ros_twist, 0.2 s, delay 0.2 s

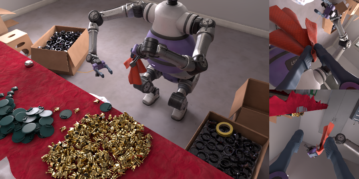R 531 -176 709, 31 95 0, -95 31 0, 48. L 523 56 937, -31 -67 -67, 49 -72 49, 2. Camera 1277 643 1590, -57 -45 -69, -60 80 -2

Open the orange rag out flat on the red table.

right_twist: {linear: {x: 0.000, y: 0.000, z: 0.000}, angular: {x: 0.00, y: 0.00, z: 0.00}}
right_gripper: {position: 0.047}
left_twist: {linear: {x: 0.000, y: 0.000, z: 0.000}, angular: {x: 0.00, y: 0.00, z: 0.00}}
left_gripper: {position: 0.000}
